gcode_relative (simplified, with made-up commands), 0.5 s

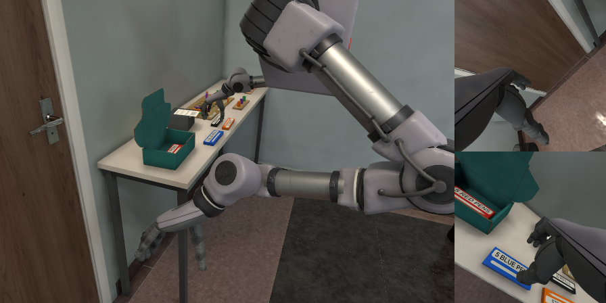R 400 -479 109, 0 0 -100, 100 2 0, 63, tips 15 7 124, 24 85 125, 5 86 125, -14 86 122, -36 86 110. L 167 365 135, -3 33 -94, -100 -1 2, 96, tips 15 12 123, 26 -105 124, 5 -106 125, -16 -106 122, -40 -102 103. Base. Camera -56 787 624, 26 -85 -45, -95 -31 5

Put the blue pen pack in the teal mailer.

T1 G91 G1 X-5.2 Y-1.2 Z-70.2 A0.1 B0.0 C-0.5 S63.1
M100 (base) -0.3 -0.2 0.0
